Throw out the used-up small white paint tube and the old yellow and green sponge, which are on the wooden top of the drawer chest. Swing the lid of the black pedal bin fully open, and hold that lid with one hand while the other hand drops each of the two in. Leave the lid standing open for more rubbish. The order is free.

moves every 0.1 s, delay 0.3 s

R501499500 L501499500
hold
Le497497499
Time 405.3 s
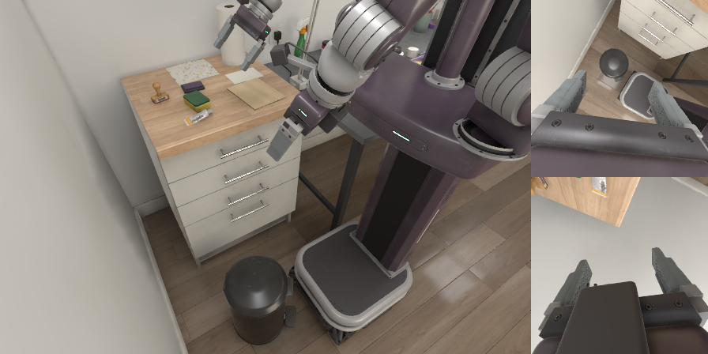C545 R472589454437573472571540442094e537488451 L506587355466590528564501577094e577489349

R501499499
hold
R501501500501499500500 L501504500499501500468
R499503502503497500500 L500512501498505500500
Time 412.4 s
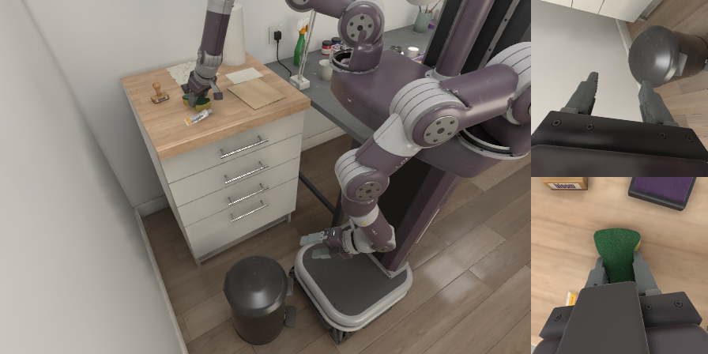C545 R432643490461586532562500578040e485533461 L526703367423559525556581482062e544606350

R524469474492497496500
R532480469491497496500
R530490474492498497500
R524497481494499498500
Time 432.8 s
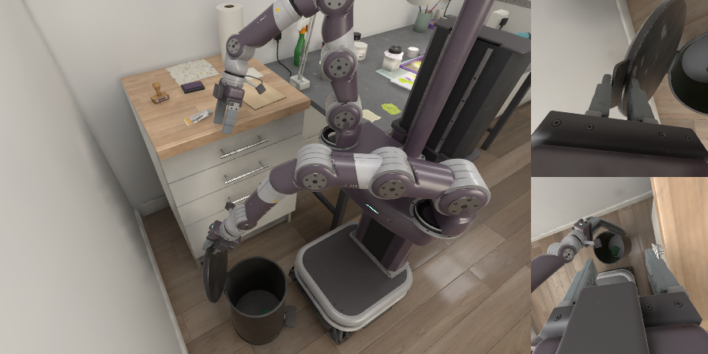C545 R462631433469589467458518589076e538545441 L446715377442581507581558491026e524616366

R477495548504494506500 L500499500500500501497
R479496546504494506500
R483497539504495506500
R487497529503496505500
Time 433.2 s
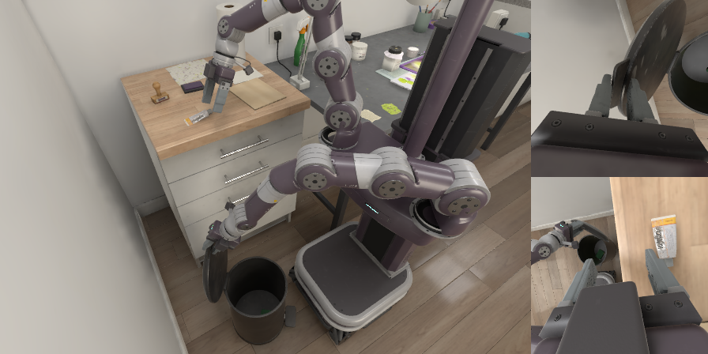C545 R453626453464588468447509584076e531548448 L446715377442581507581558491026e524616366

R492498517
hold
hold
R501498500 L500499500500500501497
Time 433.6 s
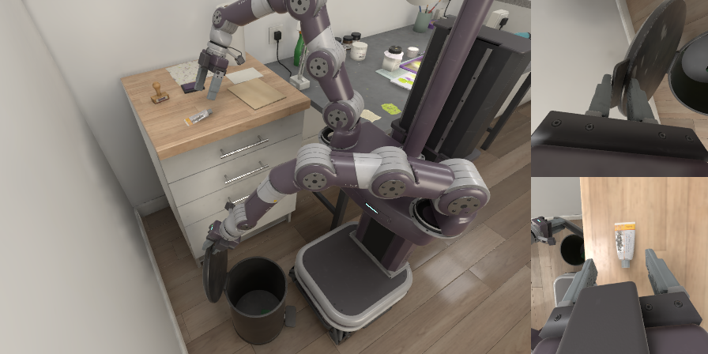C545 R445625470461587469440501580076e524553456 L446715377442581507581558491026e524616366

hold
R501502499500502501500
R500508496500505501500 L499499500
R498514493500509500500
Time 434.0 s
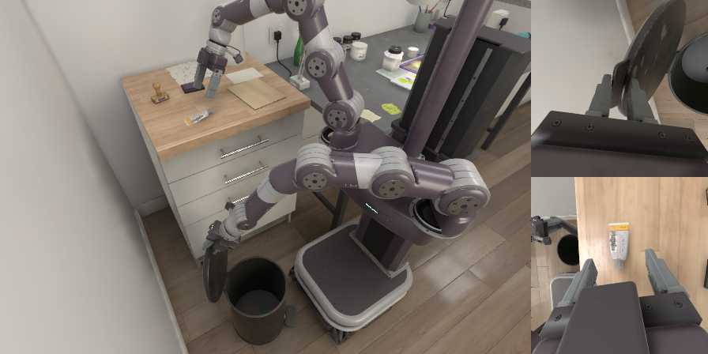C545 R444624472460587470440500580076e524553457 L446715377442581507581558491026e524616366

R495520491501511500500 L498499500
R494523491501509500500 L497499500
R493523492
R493520493 L497499500
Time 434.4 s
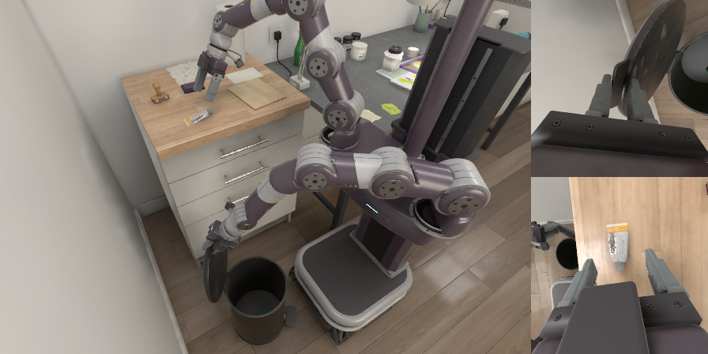C545 R444628471458586473446500584076e524553456 L446715377442581507581558491026e524616366

R495514495
R496511496 L498499500500500501497
R497510497
R498507498
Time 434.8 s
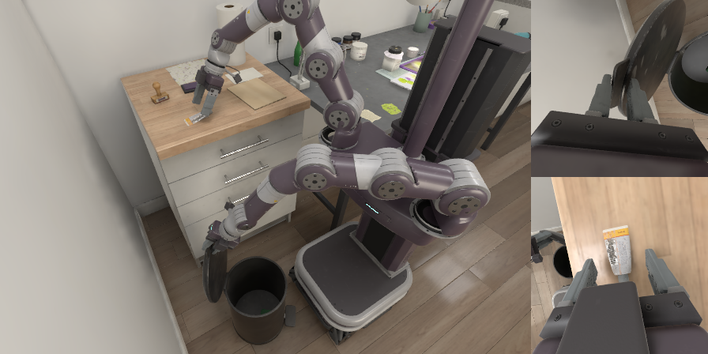C545 R440639467456587477453500588076e519555455 L445715377442581507581558491026e524616366

L498499500500500502497
hold
hold
L497499501500501501500
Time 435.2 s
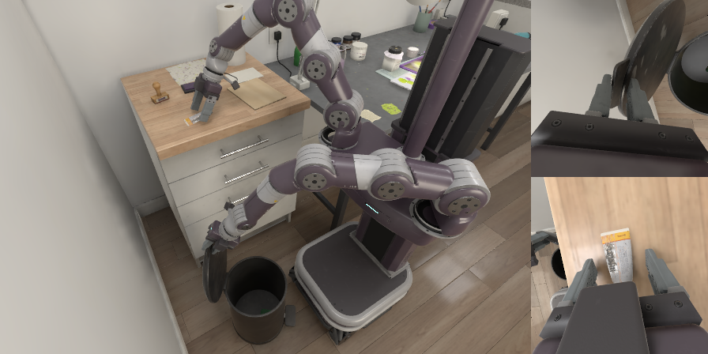C545 R438643466456587477453500588076e516557456 L445715377443582507581558491026e524616366

hold
hold
hold
R500499500500500500460 L499500500
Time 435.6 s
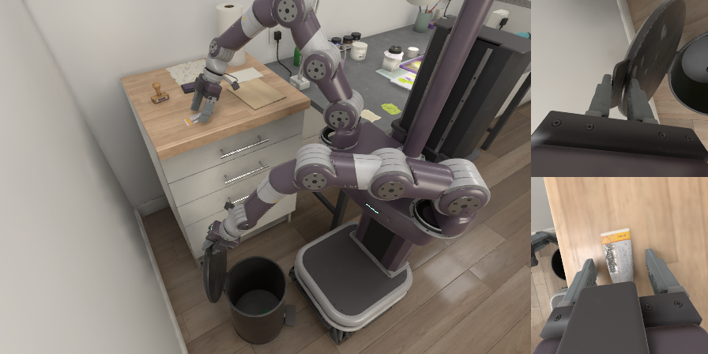C545 R438643466456587477453500588076e516557456 L445715377442581507581558492026e524616366

R500500499500500500460 L499500500500500501497
R501500499500500500460
R501500500500500500472
R501499500
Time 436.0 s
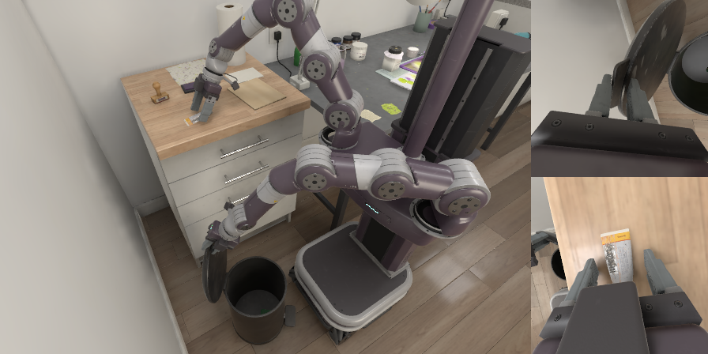C545 R438643466456587477453500588056e516557456 L445715377442581507581558491026e524616366

R501497500
R501486500
R502474498
R507465491
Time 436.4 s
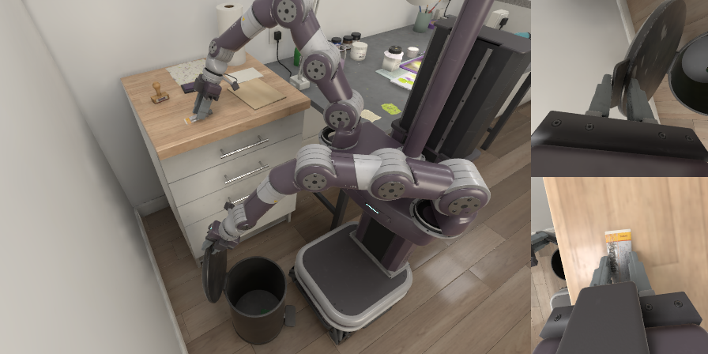C545 R438644466456587477453500588029e516557456 L445715377442581507581558491026e524616366

R514462481499499499500
R526470472498498498500
R535482466498498497500
R541492464498498497500
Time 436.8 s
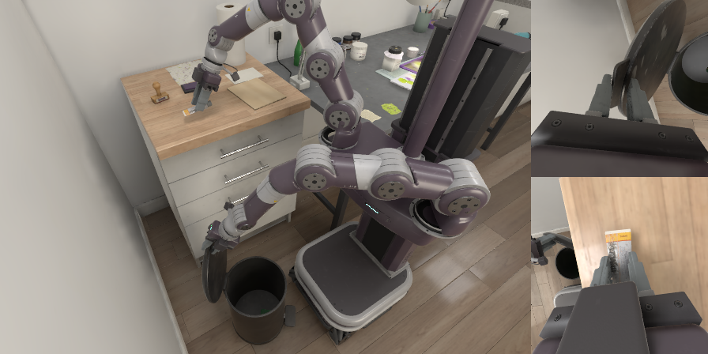C545 R440632464456587477453500588029e521554453 L445715377442581507581558491026e524616366

R543498464497498497500
R544502464497498497500 L498500500500501501497
R544504464498498496500
R543507464498497496500
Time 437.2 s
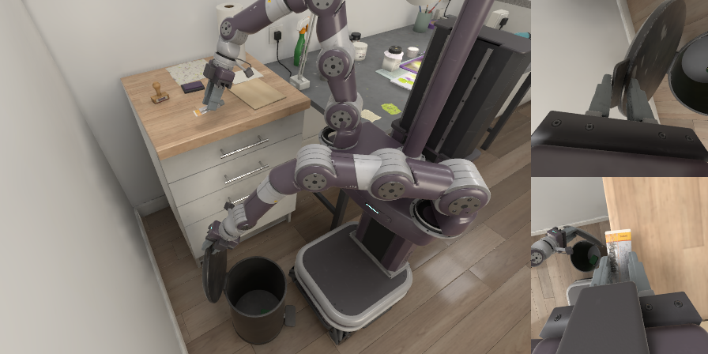C545 R454626449459587473451503587029e535547445 L445715377442581507581558492026e524616366

R542512464497497497500
R539518464497498497500 L498500501
R536523464498498497500
R531530466498498497500
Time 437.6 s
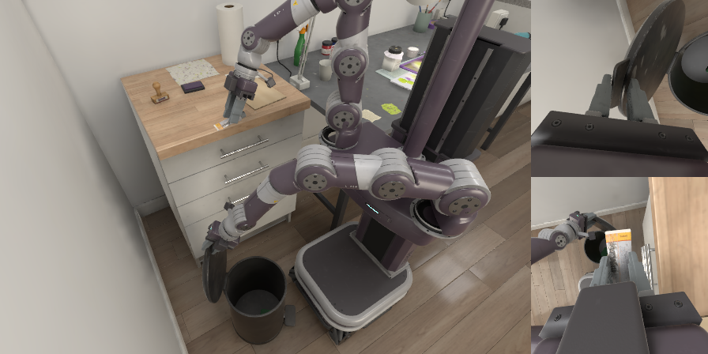C545 R472629433463588469449508585029e549544439 L445715377442581507581558492026e524616366

R526536468497498497500e489504499
R521541471497498497500
R516545474497498498500
R511547478498498498500
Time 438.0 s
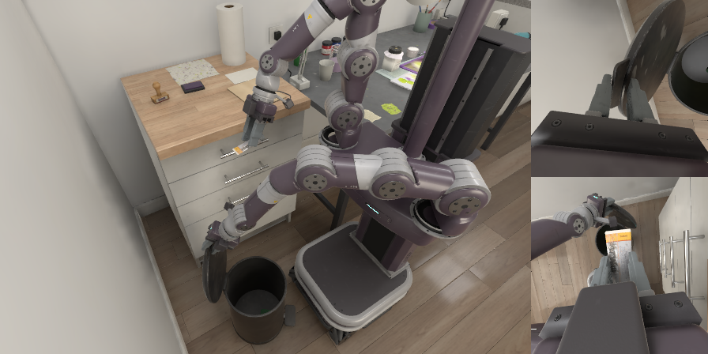C545 R485640417467588466447513584029e556543437 L445715377442581507581558492026e524616366

R507550482498498498500
R504552485498498498500
R501552486499498498500
R501551486499499498500
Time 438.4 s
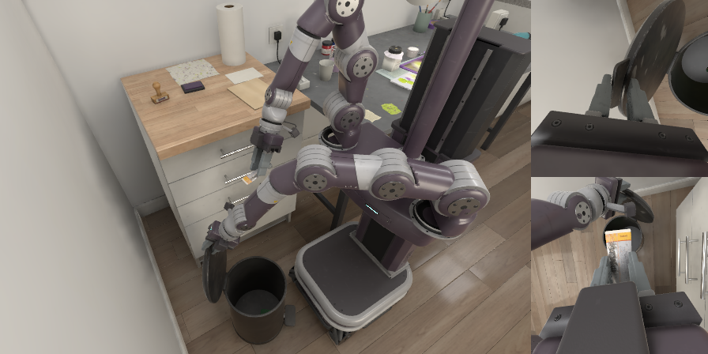C545 R490661406472588461445518582029e541548435 L445715377442581507581558491026e524616366

R501551486498499498500
R501552486498498498500
R501552486498498498500
R501552486498499498500
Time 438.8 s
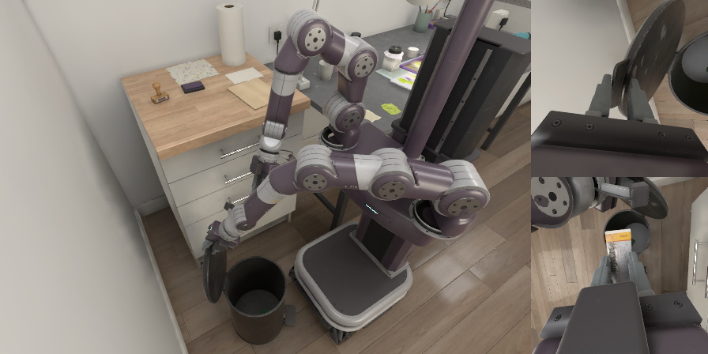C545 R489684400476588458444523580029e523564429 L445715377442581507581558491026e524616366

R501552486499499498500
R501552486499499498500
R501551485498498498500
R501551485498498498500
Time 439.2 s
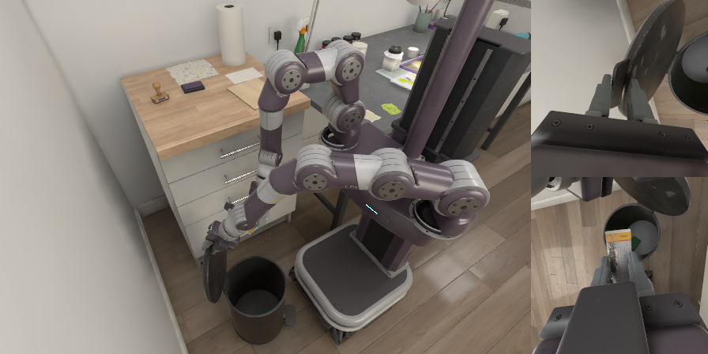C545 R489704394480587455443527577029e510585423 L445715377442581507581558491026e524616366

R501552485498499498500
R501551485498499498500
R501551484499498498500
R501551484499498498500
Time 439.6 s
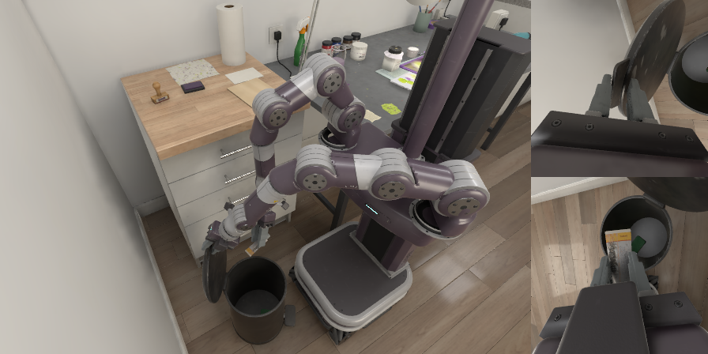C545 R487729386485586451442532575029e501608417 L445715377442581507581558491026e524616366

R501550485498499498500
R501549485498499498500
R501546485499498498500
R501536488499499499500e517542503
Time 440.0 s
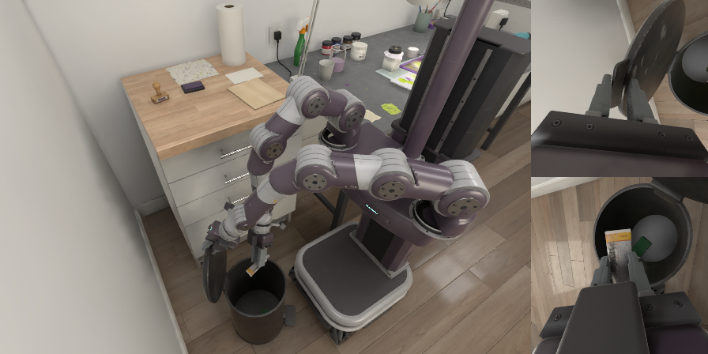C545 R486752379489585448441536572029e498632412 L445715377442581507581558491026e524616366

R501525493499500499500
R502512497
R501504500
hold
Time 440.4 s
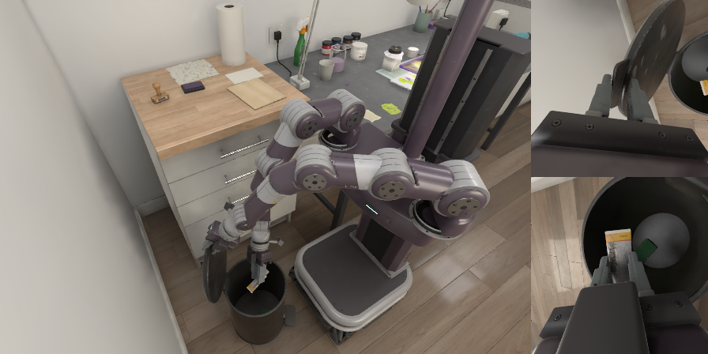C545 R486770372492584446441540570029e501653410 L445715377442581507581558491026e524616366

R501500500
R501500500500499500540
R501499500500500500540
R501499500500500500540
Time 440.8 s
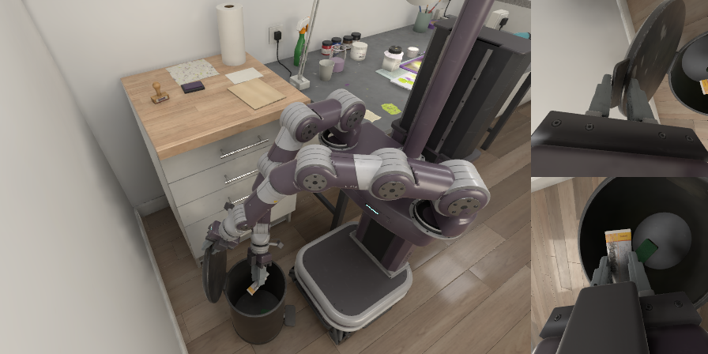C545 R485772372493584446441540570029e503657410 L445715377442581507581558491026e524616366

R501499500500500500533
hold
hold
R500498501
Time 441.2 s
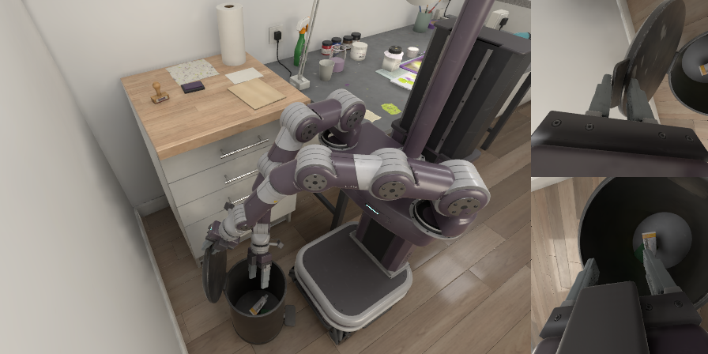C545 R486772372493584446441540570084e503657410 L445715377442581507581558491026e524616366

R501491505 L499500501499500501500
R502482511
R506472517
R512466521
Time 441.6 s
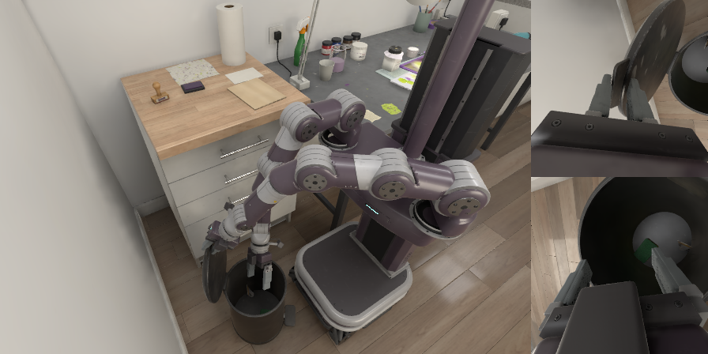C545 R486771372493584446441540570094e503656410 L445715377442581507581558491026e524616366

R520465523 L499500501500501501497
R527467522
R530471520
R530475517
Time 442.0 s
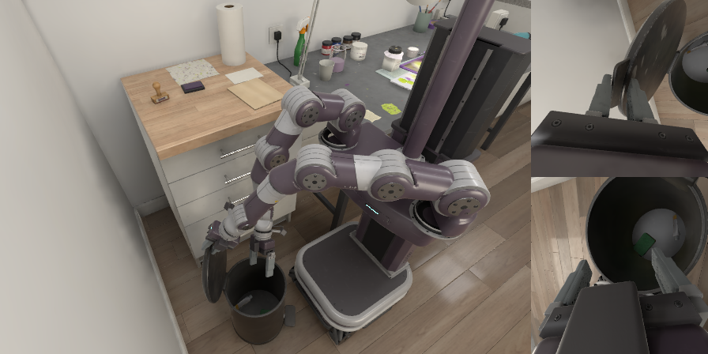C545 R490759380493584446441540570094e501644414 L445715377442581506581559491026e524616366

R525481513500500500500
R518487509
R510493504
R504497501
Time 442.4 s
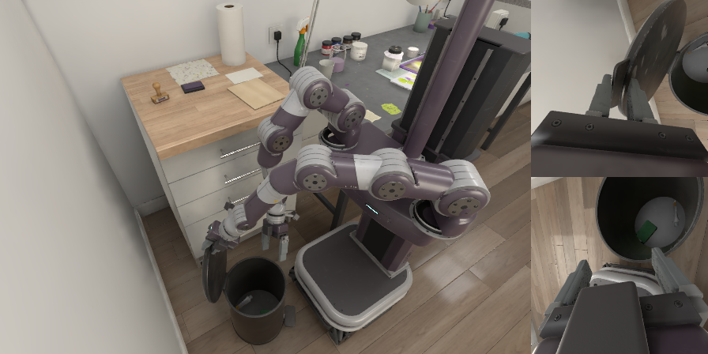C545 R503747388493584446441540570094e504631419 L445715377442581507581559491026e524616366

hold
L499500501500500501497
R501500500
hold
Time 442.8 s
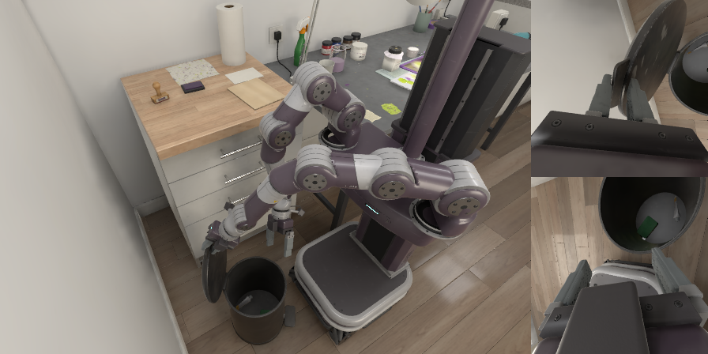C545 R506744390493584446441540570094e505628420 L445715377442581507580559491026e524616366

L501499500500500500500
hold
L500499500500500501497
L499499500500500501497
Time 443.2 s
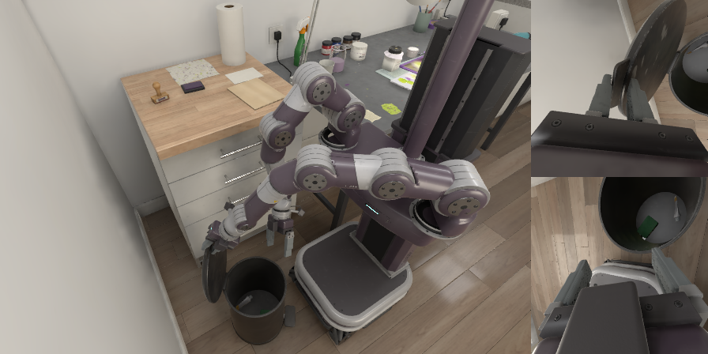C545 R506744390493584446441540570094e505628420 L445715377442581507580559491026e524616366

L499499500500500501540
hold
hold
hold
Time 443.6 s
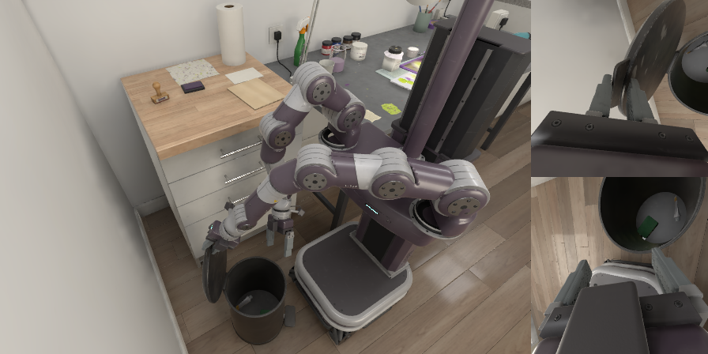C545 R506744390493584446441540570094e505628420 L445715377442581507581558491025e524616366

L501498500
L505492500
L511484500
L518474498
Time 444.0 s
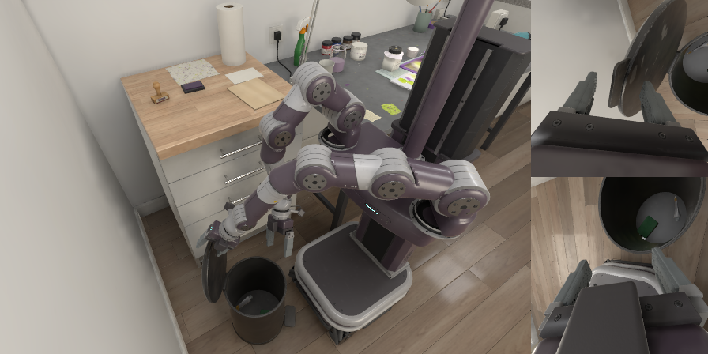C545 R506744390493584446441540570094e505628420 L445715377441581507580559491065e524616366

L524466495
L525461489
L524460484
L522461481
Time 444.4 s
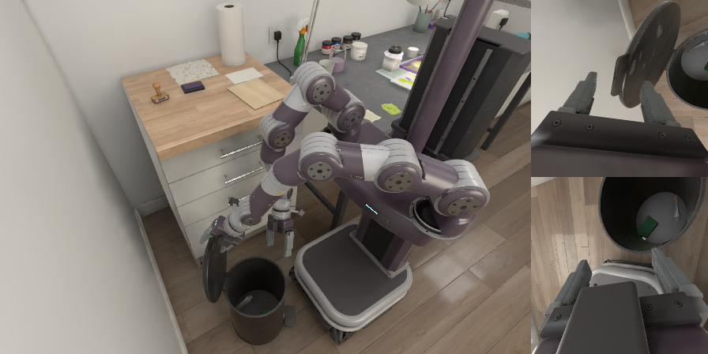C545 R506745390493584446441540570094e505628420 L450707376441580507580559491065e526608366

L520463481
L516470484
L512478489
L507488493
